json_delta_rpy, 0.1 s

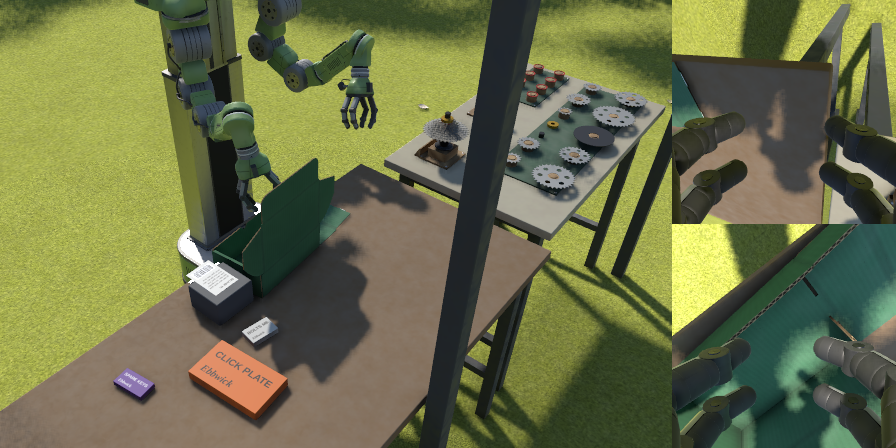R 535 -364 920, 22 7 -97, 54 82 18, 41, tips 19 -29 146, 18 28 147, -18 28 146, -18 -28 146. L 488 128 929, 29 -36 -88, 12 93 -34, 52, tips 18 34 146, 18 -34 147, -18 -34 146, -18 34 146. Base. Camera 1592 -1349 2002, -49 60 -63, 77 64 1

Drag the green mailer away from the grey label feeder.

{"right": {"position": {"x": -2.1, "y": -23.2, "z": -3.3}, "rotation": {"roll": 2.2, "pitch": 2.2, "yaw": -5.3}, "index": {"index_x": 0.0, "index_y": 2.3, "index_z": 0.1}, "middle": {"middle_x": 0.0, "middle_y": 0.9, "middle_z": 0.9}, "ring": {"ring_x": 0.0, "ring_y": -1.6, "ring_z": 1.1}}}
